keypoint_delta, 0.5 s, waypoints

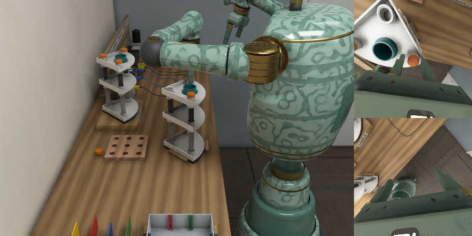R 239 512 1665, -22 96 16, 57 0 82, 110. L 44 573 1367, 0 100 0, -1 0 100, 42. Base. Camera 850, -1 48 88, 100 2 0

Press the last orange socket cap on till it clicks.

R500500500 L491472499495500501492500501 B500500500
